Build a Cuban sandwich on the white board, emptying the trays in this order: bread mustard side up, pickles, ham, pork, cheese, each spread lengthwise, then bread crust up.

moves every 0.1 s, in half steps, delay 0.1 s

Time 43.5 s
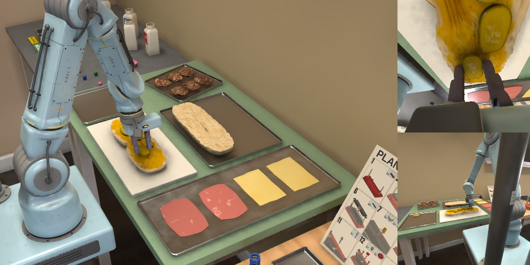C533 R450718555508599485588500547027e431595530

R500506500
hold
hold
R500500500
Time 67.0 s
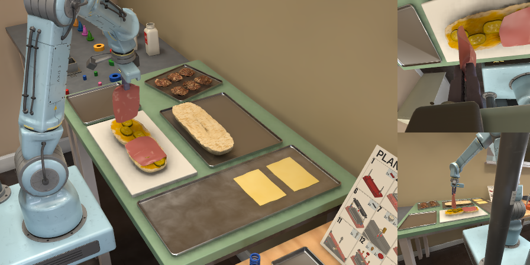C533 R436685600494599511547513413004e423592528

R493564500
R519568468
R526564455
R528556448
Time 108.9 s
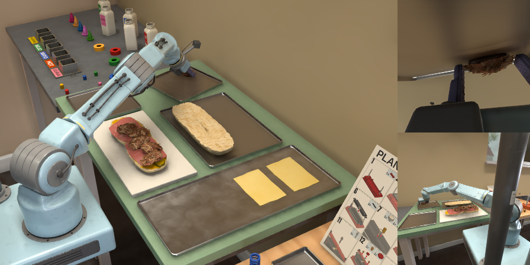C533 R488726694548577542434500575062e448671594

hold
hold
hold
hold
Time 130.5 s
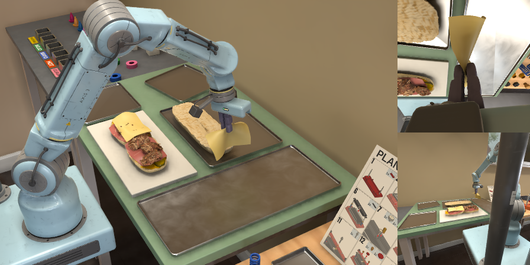C533 R509694547508599492569489429005e449600510

R428496507496562498500e453476518
R429496506496562498500e457478520
R426496506494564499500
R428498505494564499500
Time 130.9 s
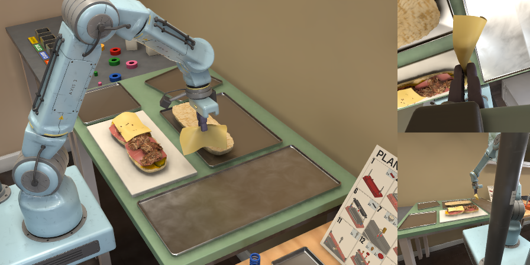C533 R493693549505599486529485406005e439595514

R426498506496564501500
R426498506496564501500
R426500506494564502500
R428500507495564504500
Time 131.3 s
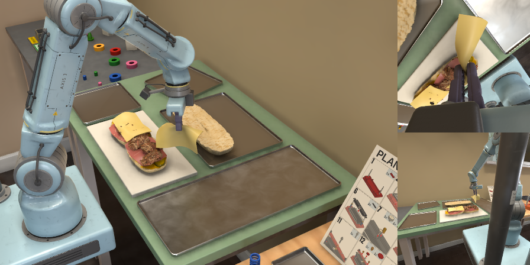C533 R477693549497598481482481403005e430592517

R429500506495562504500
R426500506495562504500
R426502506495564504500
R428504505497564502500
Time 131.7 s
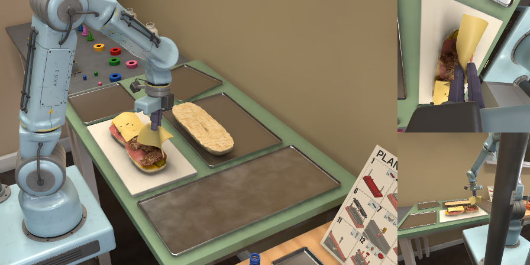C533 R461693551486597482441477423005e423590517

R429506506498562504500
R423516508498552504500
R431528512498540504500
R479540519500522503500
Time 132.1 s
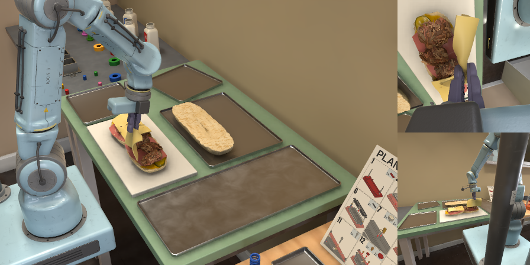C533 R445697552478597487416475452005e417589517

R531548527
R559546531
R563542533500500500500e587534524
R556538528
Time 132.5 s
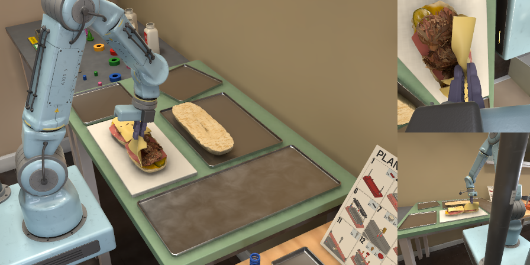C533 R454706559477596488415474454005e434594523

R548536524500500500531
R536522520
R529508515
R527500512
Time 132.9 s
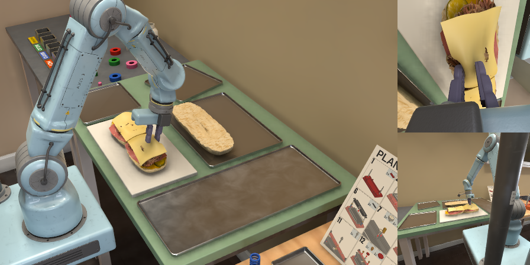C533 R463711563477596487415473455028e443600527

R524500512
R516500508
R504500502
hold
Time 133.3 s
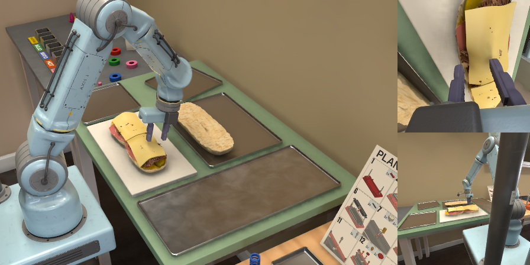C533 R466711565477596487415474454036e445601528

hold
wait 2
R500484500500496500500
R501470502500490500516
R501468504500474503500
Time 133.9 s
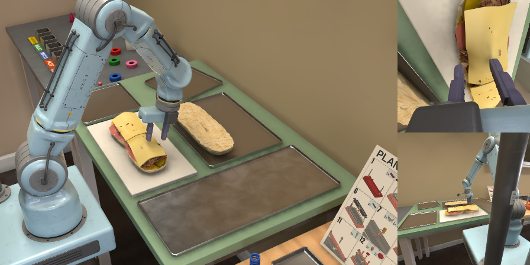C533 R466709565477596487416474453036e443600527

R503478508498456504500
R504484509498444504500
R504486512496440505500
R505486514496438505500
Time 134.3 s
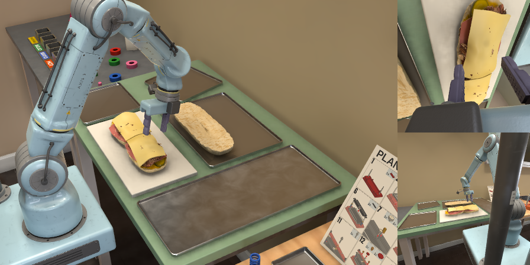C533 R467704566480596479437471428052e443600529

R508488517495438504500e508508511
R508490517495438504500
R509492516495438504500
R508492517494438502500
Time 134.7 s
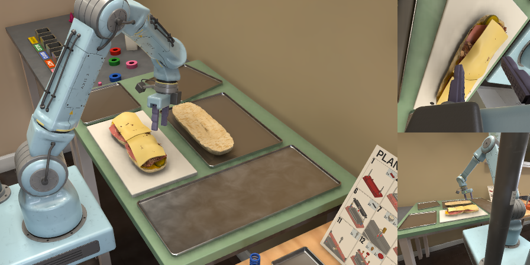C533 R469702570489594468477466409052e444601531

R506492518493438500500
R509494518493438500500
R509496518493438500500
R508496517494440499500
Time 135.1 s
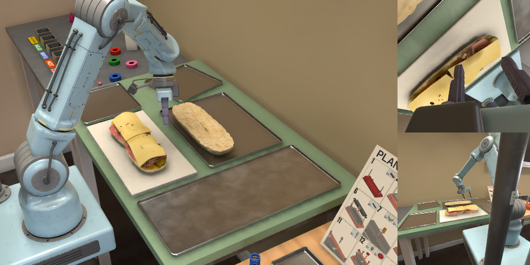C533 R471700574505592462522462410052e443602535

R508496517494440499500
R509496518493438498500e494496502
R509496518495438496500
R509498518495440496500
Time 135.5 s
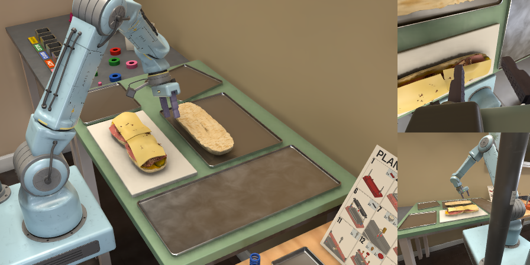C533 R472700578523590464559458431052e442601536

R509498518496440495500
R510498520496438495500
R509498518495438494500
R509498518497438492500
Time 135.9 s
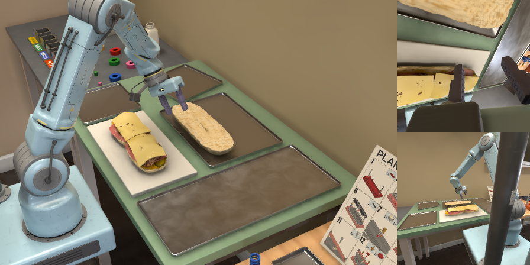C533 R474699582540589476582454466052e438599535

R509500518498438494500
R509502516498440494500e495492481
R511502517498438494500
R509504518500440493500
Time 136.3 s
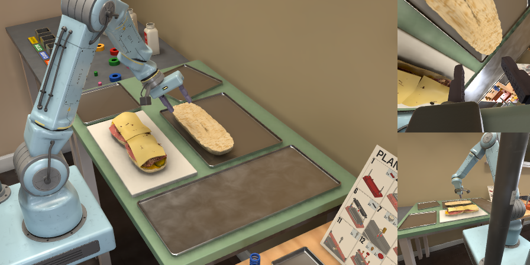C533 R476699586551586495586450507052e437597531

R508506517501442492500
R507508512501452494500
R506510508500464497500
R502506506502482499500
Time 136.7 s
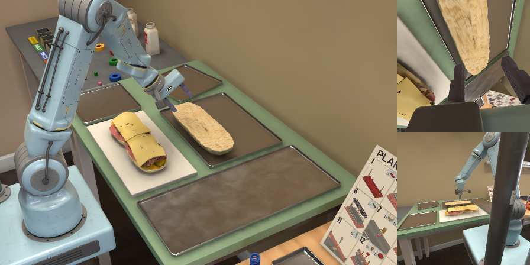C533 R478701589552584516575446540052e437597529

hold
R500500500500500500500
hold
hold
R507532502
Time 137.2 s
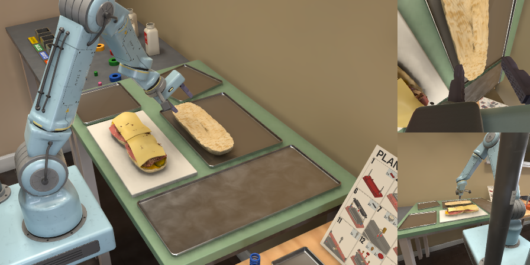C533 R478702589551584519572446543052e437597529

R514566505
R519582508e574550537
R516576508
R518560507502500499500
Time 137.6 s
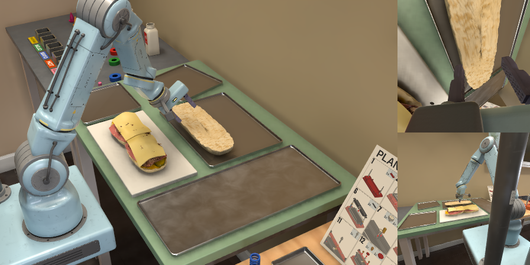C533 R481715590551584518572446543052e450606536

R518544507
R518532504
R518528507
R511518504
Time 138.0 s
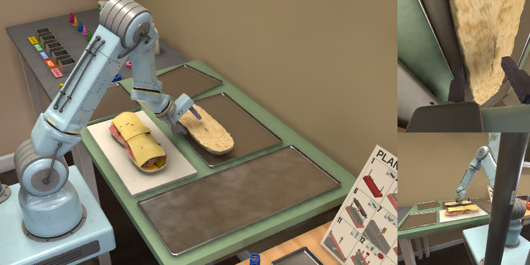C533 R485724592552584519572446543052e458613539

hold
R500502500500500500460
R500502500500500500460
R500502500500500500461
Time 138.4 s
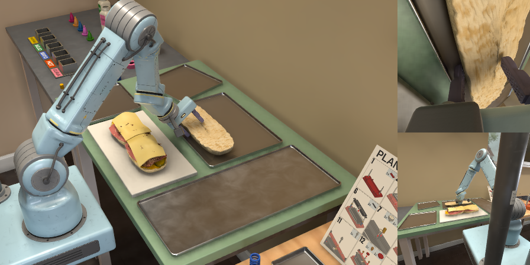C533 R485726592552583519572446543044e458613540

hold
hold
hold
hold
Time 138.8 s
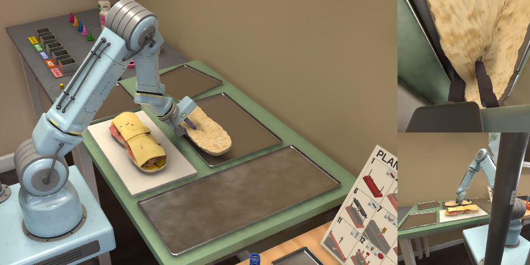C533 R486725592552583519572445543014e458613540

R499504498
R499504498498500501495
hold
hold
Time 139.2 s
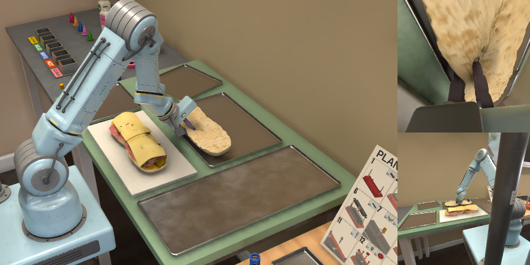C533 R486725592552583519572445543012e458613540

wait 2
R499494498
R500482500
R504468502
R508454504
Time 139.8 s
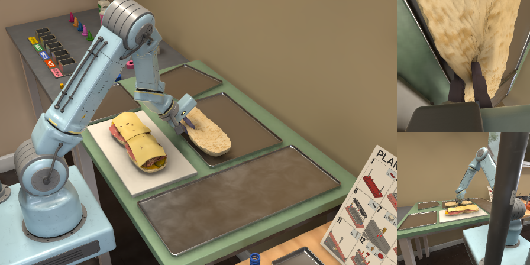C533 R486722592552583519572445543011e455611538

R510436507
R513424507500500503500
R512422506496500508496e473470458
R508424504494502512508e492482450
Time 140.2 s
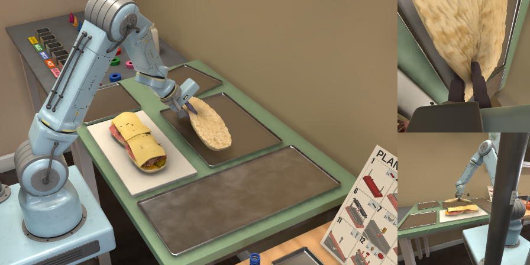C533 R489707594550585518573448544010e448603532

R500432500491502517500e499488456
R485440494485502527500
R473446488481502532500
R461450482481502537500
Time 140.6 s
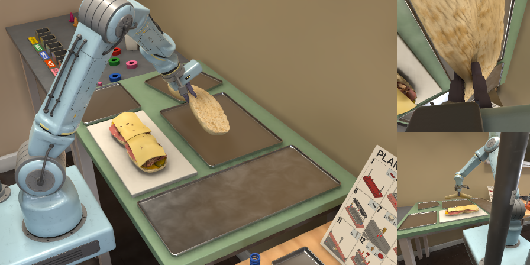C533 R486693593535593508582466546011e447601524

R446450476477504543500
R436458469475504547500
R429468466475504547500
R424476463475504549500
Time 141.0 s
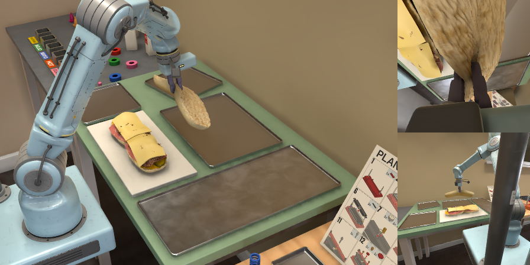C533 R473684586503600490589502546011e447600521

R422484464475504549500e519512498
R422494461474504548500e526516498
R422502461474504548500
R422510461474504548500
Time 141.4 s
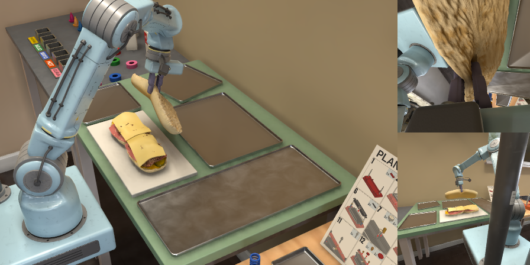C533 R457682578468591473582541540011e451603520

R425520461475506549500
R431534462476506548500
R440548468475504547500
R464552482479502539500
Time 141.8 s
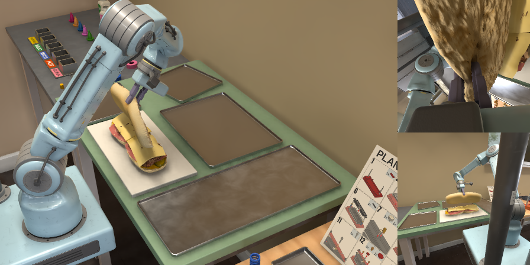C533 R442688571438568461563573527011e462611522

R496550498487502525500
R519542508493502513500
R532534516
R536532518
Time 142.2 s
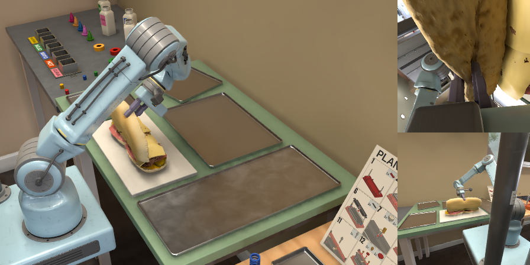C533 R444697572430557457554582521011e472622527

R536532518
R533534517
R532536516500500500532
R521528511
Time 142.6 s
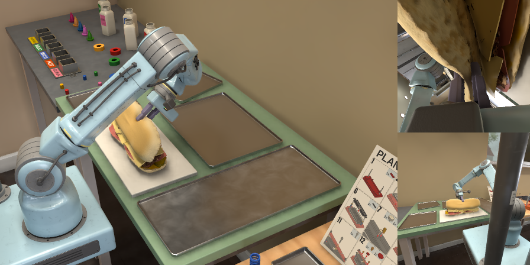C533 R451704576429556457553582521011e477629531

hold
R500504500500500497500
hold
hold
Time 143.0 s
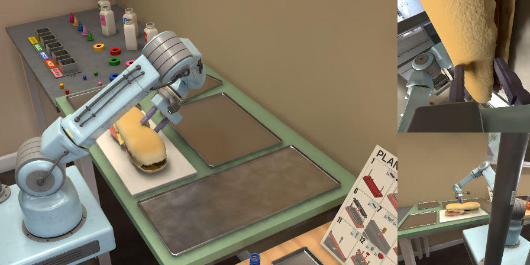C533 R453706577430557457554582521042e478631532

hold
hold
hold
hold
hold
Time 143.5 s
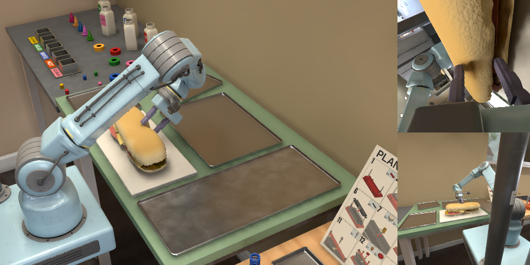C533 R453706577430557457554582521042e478631532

hold
R517498509504498492500
R536496518506498485500
R545482519507498480500
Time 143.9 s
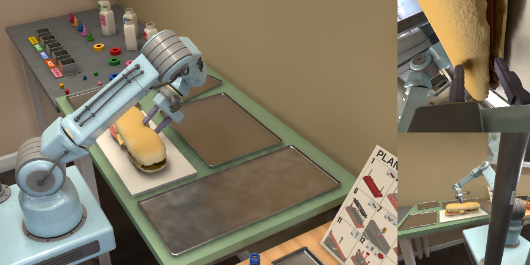C533 R456705579434562458558578523042e477630533

R543466513508496474500
R535448503510492460500
R529436498511490449500e432418477
R520428493512490446500
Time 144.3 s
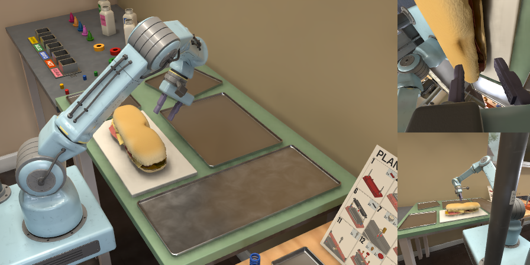C533 R464695580456581461576557532042e467617530

R516432491510492447500
R507444492509494456500
R504458495507494467500
R503478498
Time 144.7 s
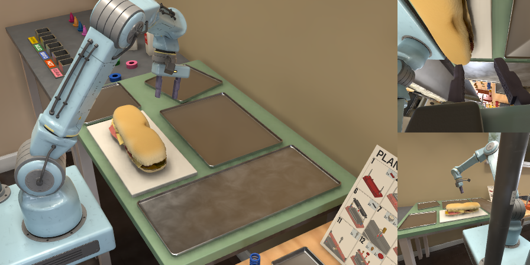C533 R467683579487593466588527539042e450603525

hold
R501500502500500500500
hold
hold
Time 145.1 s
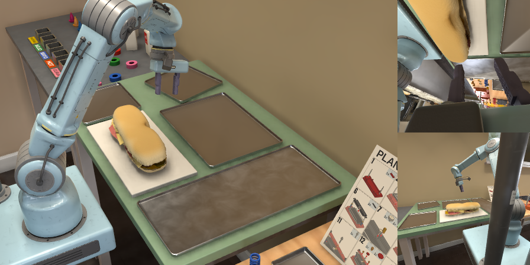C533 R467682579489593466588525540042e449602525

hold
hold
hold
hold
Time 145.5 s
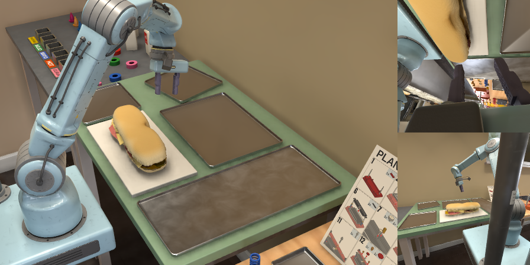C533 R467682579488593466588525540042e449602525

hold
hold
hold
hold
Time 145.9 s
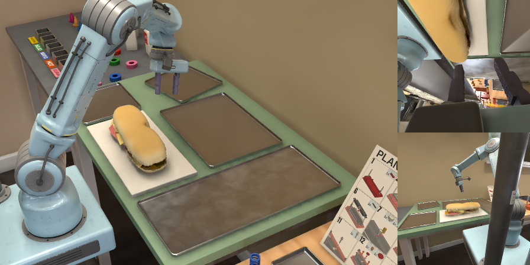C533 R467682579488593466588525540042e449602525

done
